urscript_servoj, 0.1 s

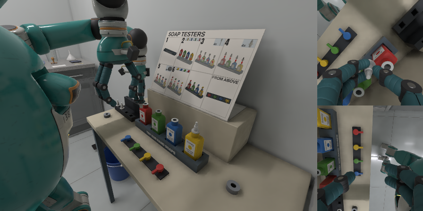R joints 122 67 -86 132 -63 79 70, 294 -121 275, -1 0 -100, -96 -29 1, 49, tips 0 -33 145, 12 32 147, -12 32 146. L joints 102 46 -82 104 -82 82 131, 418 54 174, 0 0 -100, 61 79 0, 3, tips 0 11 146, 12 -8 147, -12 -9 147. Torso joints 480. Base. Camera 205 -490 427, 43 78 -44, 87 -48 0
servoj([2.1243, 1.1664, -1.5041, 2.3002, -1.0982, 1.3745, 1.2149]) # right
rq_move(157) # right
set_thumb([0.000, -0.033, 0.145]) # right
set_index([0.012, 0.032, 0.147]) # right
set_middle([-0.012, 0.032, 0.146]) # right
servoj([1.7721, 0.7956, -1.4352, 1.8184, -1.4230, 1.4227, 2.2936]) # left
rq_move(249) # left
set_thumb([0.000, 0.011, 0.146]) # left
set_index([0.012, -0.008, 0.147]) # left
set_middle([-0.012, -0.009, 0.147]) # left
set_torso([0.480])
set_base([0.000, 0.000, 0.0000])

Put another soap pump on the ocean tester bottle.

servoj([2.1238, 1.1675, -1.5040, 2.3008, -1.0984, 1.3735, 1.2146]) # right
rq_move(156) # right
set_thumb([0.000, -0.033, 0.146]) # right
servoj([1.8206, 0.6193, -1.4171, 1.6067, -1.3989, 1.4569, 2.2688]) # left
rq_move(255) # left
set_thumb([0.000, 0.007, 0.144]) # left
set_index([0.012, -0.005, 0.145]) # left
set_middle([-0.012, -0.006, 0.146]) # left
set_base([0.000, 0.000, -0.0002])
